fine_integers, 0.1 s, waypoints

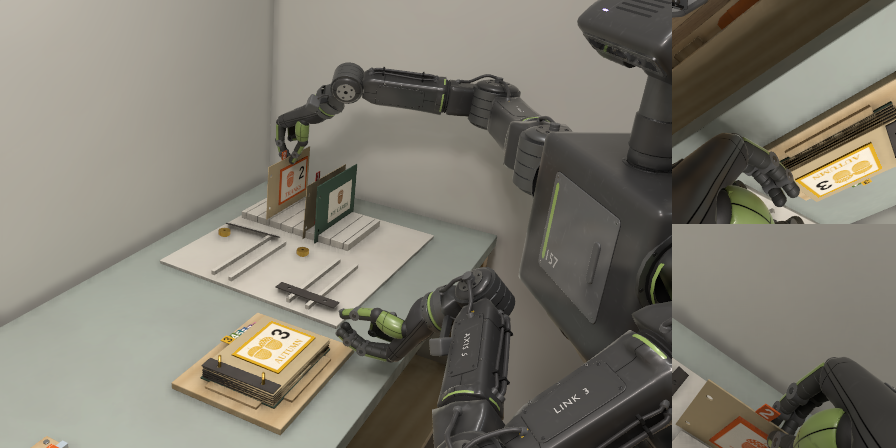R 386 -707 999, 7 -6 -100, 78 -62 9, 0, tips 15 41 124, 24 52 125, 6 52 124, -10 42 57, -22 41 51. L 359 -142 939, 83 -56 0, 7 10 99, 15, tips 15 -32 125, 24 -61 126, 7 -61 125, -10 -40 66, -22 -39 59. Base. Camera 567 738 1528, -18 -89 -42, -98 17 7
38619,-70684,99941,27525,13208,547,0,1504,4064,12382,2391,5221,12527,558,5217,12448,-979,4159,5656,-2177,4144,5107,35882,-14220,93867,13752,8363,6653,1460,1470,-3177,12458,2383,-6137,12564,652,-6136,12513,-1000,-4003,6580,-2158,-3854,5928,0,0,0

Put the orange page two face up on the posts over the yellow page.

40823,-67928,102599,27527,13250,487,0,1697,5574,11782,2196,4519,12216,564,4567,12159,-986,4187,5608,-2147,4158,5062,35875,-14214,93850,13863,8448,6564,1495,1469,-3187,12458,2384,-6128,12564,649,-6203,12602,-1033,-4018,6536,-2130,-3857,5931,-8,16,2
